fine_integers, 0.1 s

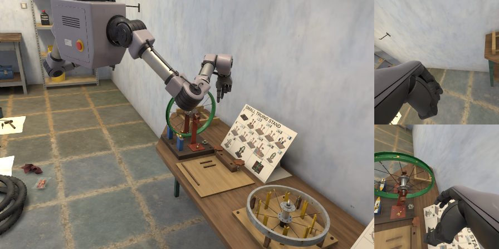R 459 -417 373, -9 -5 -99, 90 42 -11, 72, tips 15 3 124, 24 90 126, 5 90 125, -11 40 66, -27 38 59. L 440 420 362, 0 0 -100, -93 -37 0, 0, tips 21 -44 81, 20 -47 125, 5 -44 74, -11 -40 66, -27 -38 60. Base. Camera -774 -1124 871, 73 54 -42, 61 -79 6
45870,-41658,37251,-16558,-26060,1476,7179,1466,324,12447,2440,8969,12560,500,9036,12523,-1131,4015,6607,-2705,3759,5898,43985,41960,36150,-26007,17588,-61,0,2084,-4389,8059,2041,-4728,12458,500,-4386,7411,-1128,-3988,6612,-2706,-3773,6000,0,0,0

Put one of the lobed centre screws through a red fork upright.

47023,-41621,31471,-17948,-25233,1186,7181,1475,331,12449,2447,8986,12560,500,9066,12523,-1127,4012,6660,-2730,3753,5907,43974,41983,36152,-26011,17594,-64,0,2081,-4398,8065,2014,-4789,12505,500,-4339,7454,-1112,-3990,6603,-2681,-3703,6038,-12,-10,2
